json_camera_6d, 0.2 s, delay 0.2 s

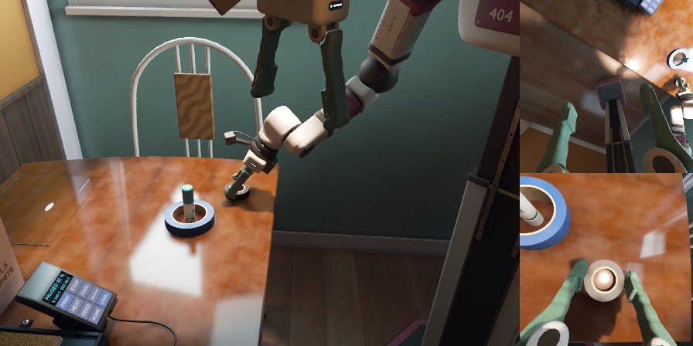R -60 28 1121, -53 66 53, 22 -50 84, 59. L 40 -79 486, 0 86 51, -64 -39 66, 100. Camera 629, 0 -86 -51
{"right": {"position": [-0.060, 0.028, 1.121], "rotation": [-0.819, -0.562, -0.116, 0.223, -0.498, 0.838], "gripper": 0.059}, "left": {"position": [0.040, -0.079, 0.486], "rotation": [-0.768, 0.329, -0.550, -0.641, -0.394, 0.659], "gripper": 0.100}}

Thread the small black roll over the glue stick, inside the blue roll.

{"right": {"position": [-0.064, -0.006, 1.095], "rotation": [-0.822, -0.555, -0.128, 0.206, -0.500, 0.841], "gripper": 0.050}, "left": {"position": [0.040, -0.079, 0.486], "rotation": [-0.767, 0.329, -0.550, -0.641, -0.395, 0.658], "gripper": 0.100}}
